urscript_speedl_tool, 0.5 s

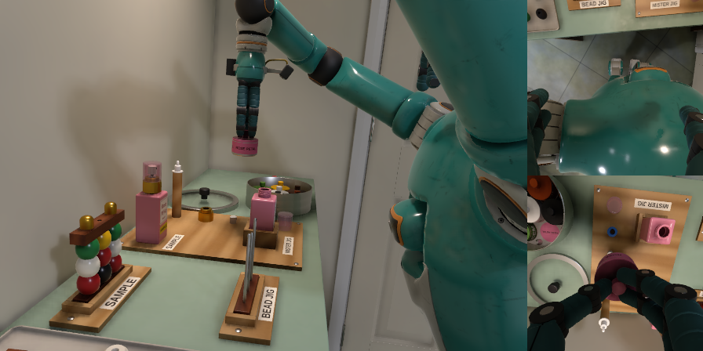R -28 82 758, 0 100 -1, 4 -1 -100, 4, tips 0 -11 145, 12 10 146, -12 11 146. L 214 -29 495, 1 100 -1, 24 1 97, 126, tips 0 75 145, 12 -74 147, -12 -74 147. Base. Camera 1154, 2 22 97, 100 -8 0

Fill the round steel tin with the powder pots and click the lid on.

speedl(in_tool([0.068, -0.219, 0.035, -0.01, -0.01, -0.61]), a=5) # right
rq_move(255) # right
set_thumb([0.000, 0.000, 0.000]) # right
set_index([0.000, 0.000, 0.000]) # right
set_middle([0.000, 0.000, 0.000]) # right
speedl(in_tool([0.000, 0.000, 0.000, 0.00, 0.00, 0.00]), a=5) # left
rq_move(0) # left
set_thumb([0.000, 0.000, 0.000]) # left
set_index([0.000, 0.000, 0.000]) # left
set_middle([0.000, 0.000, 0.000]) # left
set_base([0.000, 0.000, 0.000])
